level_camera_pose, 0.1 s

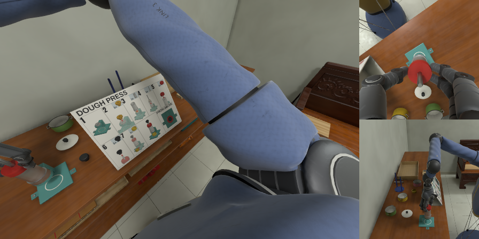R -522 375 154, 0 100 0, -98 0 -18, 50, tips 0 -37 177, 15 35 178, -15 36 178. Base. Camera 1353, 0 73 69, 100 0 0
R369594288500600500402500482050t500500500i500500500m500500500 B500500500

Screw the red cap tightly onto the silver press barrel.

R369594288500600500402500521035t500522494i500485497m500483496
